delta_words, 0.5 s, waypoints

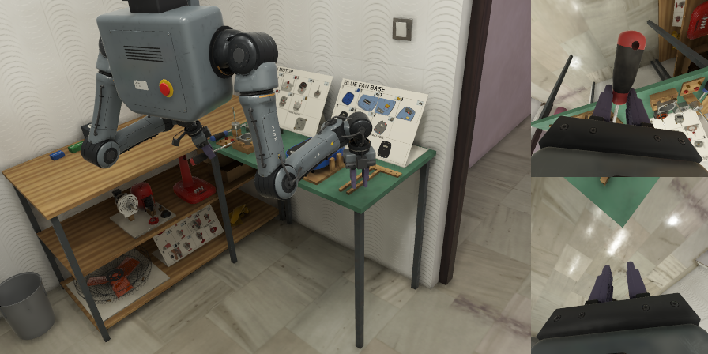R 226 786 1237, 0 100 0, 100 0 4, 27. L -312 790 1577, 29 92 25, -24 -19 95, 27. Base. Camera 933, -6 51 86, 99 11 0

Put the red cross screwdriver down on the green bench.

R away 1 tipaway 0 L left 1 tipaway 0 close 27 B502503415
